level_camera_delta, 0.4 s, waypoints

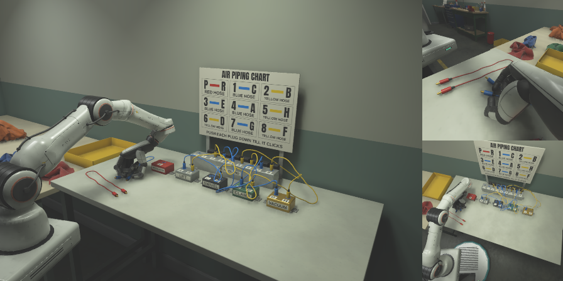R -365 598 1297, -6 87 -49, -99 0 13, 8, tips 25 45 154, 25 87 155, 9 61 105, -14 57 94, -30 55 85. Base. Camera 596, 0 30 95, 100 -1 0

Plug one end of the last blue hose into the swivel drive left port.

R499502499500500499502t500500500i499503503m500500500r500501499l500500500 B500500500
